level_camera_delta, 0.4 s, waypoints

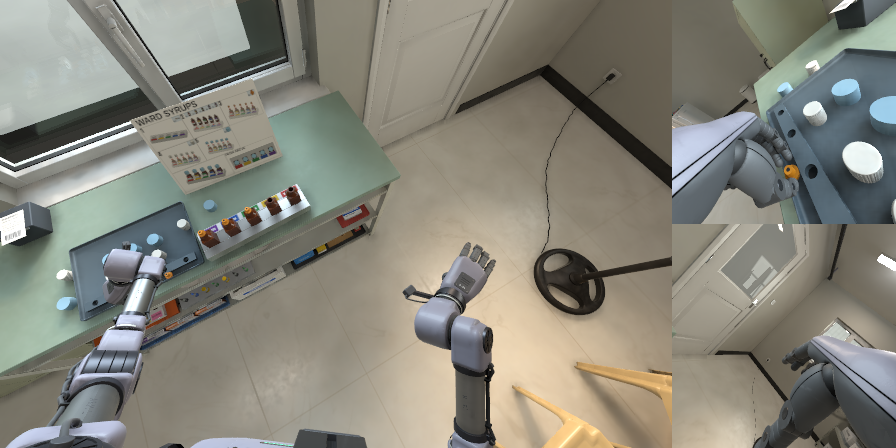R 325 671 142, 42 85 33, 49 -52 70, 96, tips 15 -12 123, 26 105 124, 5 106 125, -16 106 122, -40 102 103. L -672 877 112, 0 100 0, 88 0 48, 23, tips 15 -28 124, 22 -66 125, 5 -66 125, -11 -40 66, -27 -38 60. Base. Camera 916, 0 93 36, 100 0 0

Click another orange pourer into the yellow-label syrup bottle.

R500500500500500500500t500500500 L500508500500500501501t500500500i500500500m500500500r500500500l500500500 B500500500
